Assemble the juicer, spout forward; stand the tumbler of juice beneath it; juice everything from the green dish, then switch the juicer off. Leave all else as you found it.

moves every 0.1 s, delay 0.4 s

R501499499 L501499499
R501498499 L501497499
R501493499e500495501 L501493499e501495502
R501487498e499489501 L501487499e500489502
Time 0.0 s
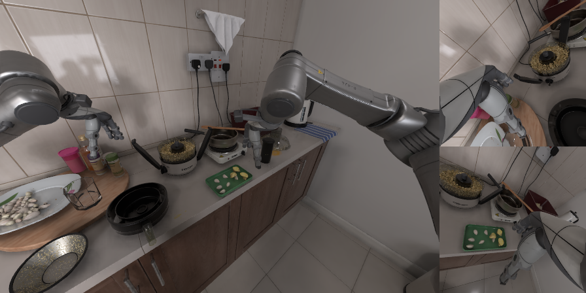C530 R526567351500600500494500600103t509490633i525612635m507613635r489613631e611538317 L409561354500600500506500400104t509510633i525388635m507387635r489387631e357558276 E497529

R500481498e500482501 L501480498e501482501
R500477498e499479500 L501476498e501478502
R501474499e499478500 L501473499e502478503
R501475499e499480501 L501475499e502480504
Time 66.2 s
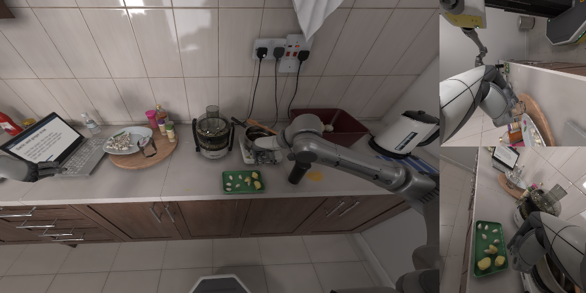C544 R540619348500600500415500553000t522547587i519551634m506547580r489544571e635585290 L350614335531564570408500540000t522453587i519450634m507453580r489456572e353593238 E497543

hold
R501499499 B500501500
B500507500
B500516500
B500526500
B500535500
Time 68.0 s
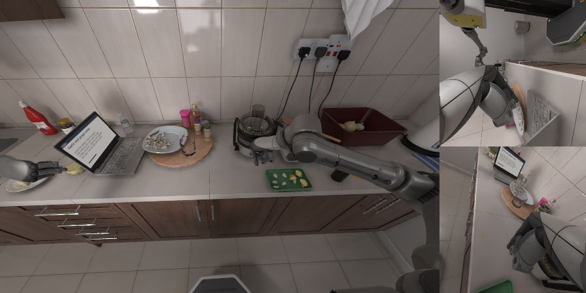C544 R540619348500600501415500553000t522547587i519551634m506547580r489544571e639585290 L350614335531564570408500540000t522453587i519450634m507453580r489456572e356593239 E497543

B500540500
B500531500
B500522500
B500512500
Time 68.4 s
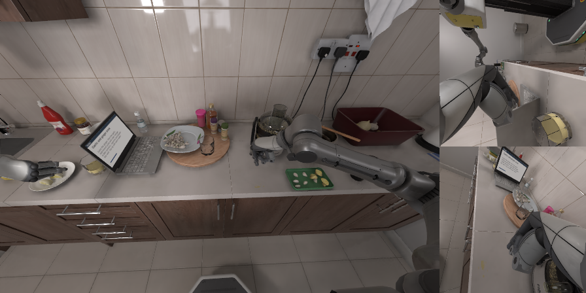C544 R540619348500600500415500553000t522547587i519551634m506547580r489544571e639585290 L351614335531564570408500540000t522453587i519450634m507453580r489456572e356593238 E497543

hold
hold
hold
hold
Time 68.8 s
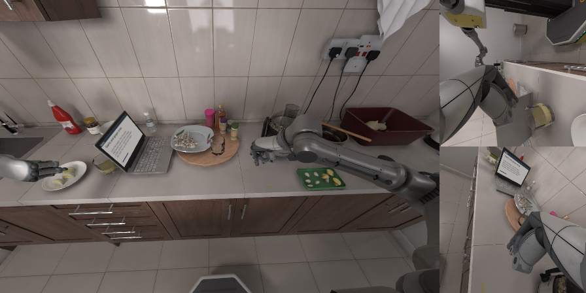C544 R540619348500600500415500553000t522547587i519551634m506547580r489544571e638585290 L351614335531564570408500540000t522453587i519450634m507453580r489456572e354593238 E497543

hold
hold
hold
hold
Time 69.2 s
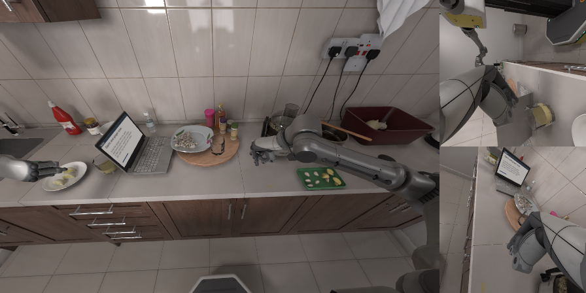C544 R539619348500600500415500553000t522547587i519551634m506547580r489544571e635585290 L350614335531564570408500540000t522453587i519450634m507453580r489456572e352593238 E497543

Li500498501
Lt499499507i499491503m500500503
Lt497505527i499472505m499498520r500502512
Lt491528544i501460504m498477543r499494536
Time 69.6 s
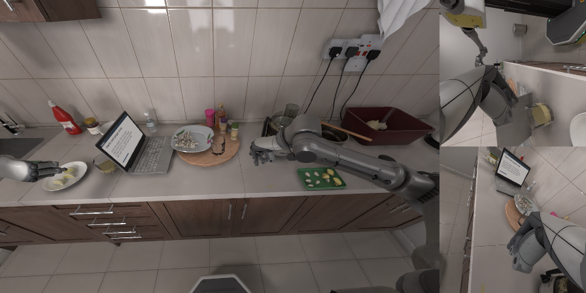C544 R539619348500600500415500553000t522547587i519551634m506547580r489544571e635585290 L350614335531564570408500540000t522453587i519450634m507453580r489456572e353593238 E497543

Lt488552537i505457500m500450548r497456556
Lt491547517i506466495m501448529r500438544
Lt495530500i505481496m502466509r500444518
Lm501479500r501472501
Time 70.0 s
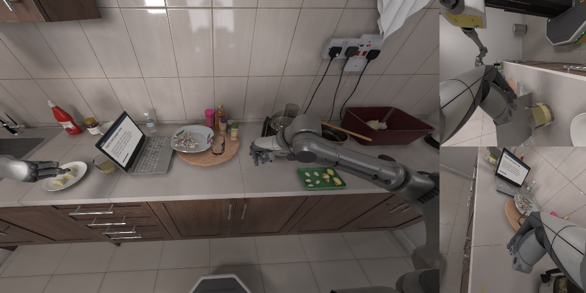C544 R539619348500600500415500553000t522547587i519551634m506547580r489544571e635585290 L350614335531564570408500540000t520454606i518430639m506453595r489459580e353593238 E497543

Lm500488500r500487498
L501499499t500499500m500497500r500498499
L503503504t500497500i500503500
L505510510t500493502i500502501r500502500
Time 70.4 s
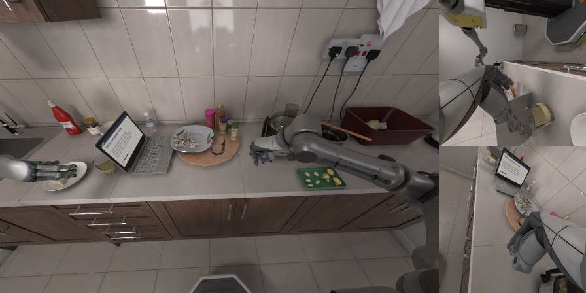C544 R539619348500600500415500553000t522547587i519551634m506547580r489544571e635585290 L350614335531564570408500540097t509507634i524391636m507397635r488395633e353593238 E497543

L507516517t500499500
L508520521i500501500
L509522523
L509522522
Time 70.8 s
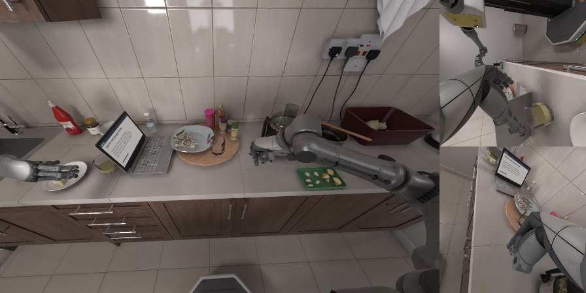C544 R539619348500600500415500553000t522547587i519551634m506547580r489544571e635585290 L351615337531564570408500540100t509507633i525391635m507391635r489390631e353593239 E497543

L508519519
L507514515
L505508508
L502502502
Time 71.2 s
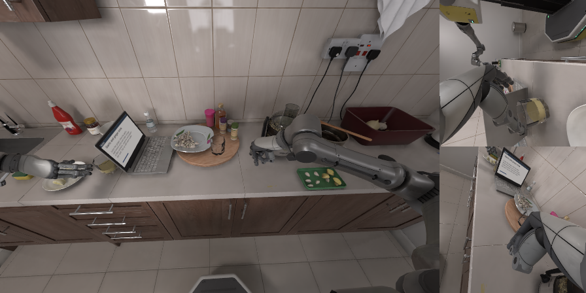C544 R539619348500600500415500553000t522547587i519551634m506547580r489544571e635585290 L354624346531564570409500541099t509506634i525392636m507391635r489390631e356597247 E497543

hold
hold
L504505505500499500500
L506511512500498500500
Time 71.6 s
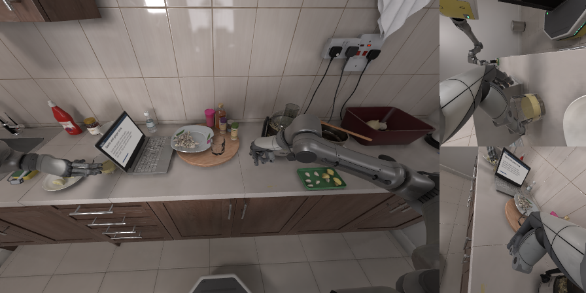C544 R539619348500600500415500553000t522547587i519551634m506547580r489544571e635585290 L356630351531564570409500540099t509506633i525392635m507391635r489390631e359600253 E497543

L508514516
L508514516
L508513515
L507511512
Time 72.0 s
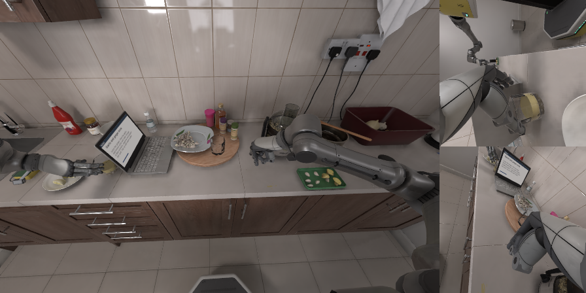C544 R539619348500600500415500553000t522547587i519551634m506547580r489544571e635585290 L356632353530564570408500539099t509506633i525392635m507391635r489390631e359600255 E497543

L505506507
hold
hold
Lt500497500i500501500m500502500r500502500
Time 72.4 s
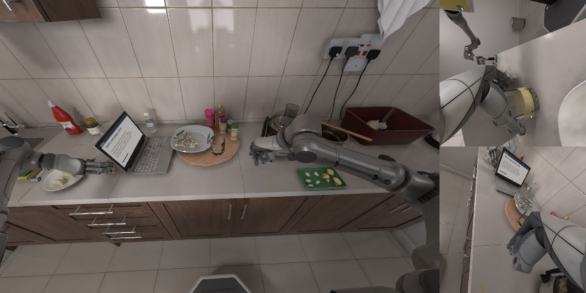C544 R539619348500600500415500553000t522547587i519551634m506547580r489544571e635585290 L359638360530564570408500539099t509506633i525392635m507391635r489390631e363602261 E497543

Lt501494500i500505500m500505500r500505500
Lm500505500r500505500
Lt501494500i500504500m500505500r500505500
Lt501494500i500504500m500505500r500505500
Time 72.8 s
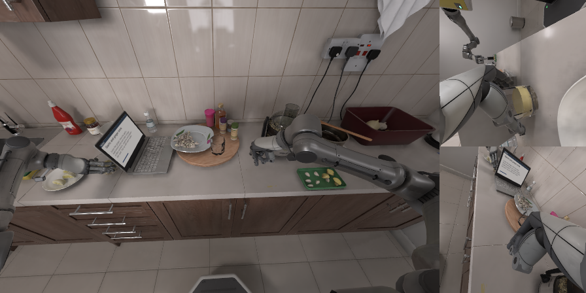C544 R539619348500600500415500553000t522547587i519551634m506547580r489544571e635585290 L360640362530564571408500539099t509506633i525392635m507391635r489390631e364603263 E497543

Lt501494500i500504500m500505500r500505500
Lt501494500i500504500m500505500r500505500
Lt501494500i500504500m500505500r500505500
Lt501494500i500504500m500505500r500505500
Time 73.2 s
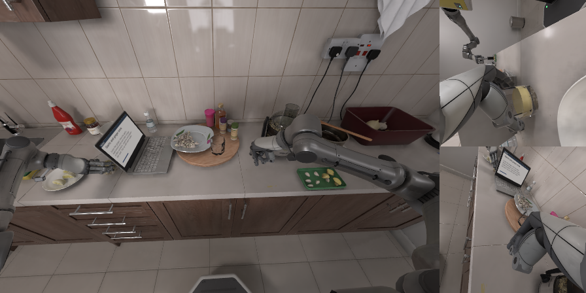C544 R539619348500600500415500553000t522547587i519551634m506547580r489544571e635585290 L360640361530564571408500539085t511499634i524398636m507397635r489397631e364603263 E497543

Lt500500501i500504500m500499500r500505500
Li500504500m500499500r500499500
Li500504500r500499500
Lt500496500i500501500m500501500r500501500
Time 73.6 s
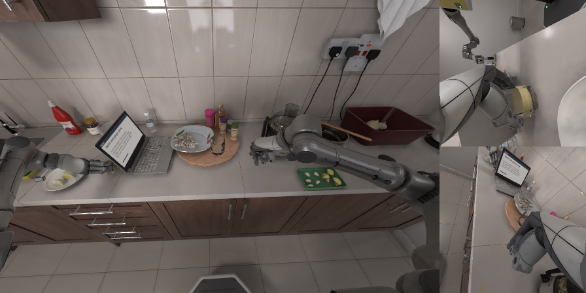C544 R539619348500600500415500553000t522547587i519551634m506547580r489544571e635585290 L360640361530564571408500539074t512493633i524403636m506402635r489403631e364603263 E497543

Lt501484499i500507500m500505500
Lt502473497i499514499m500508499r500504500
Lt502471496i499517499m500509499r500505500
Lt502470496i499518499m500511499
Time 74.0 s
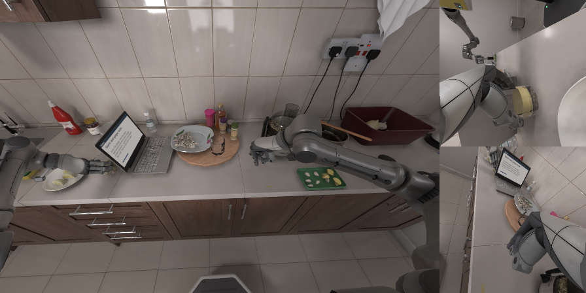C544 R539619348500600500415500553000t522547587i519551634m506547580r489544571e635585290 L360640361530564571408500539074t511494634i525406635m507402635r489403631e364603263 E497543

Lt502471496
Lt501471496i499518499r500505500
Lt502470496
Lt502470496
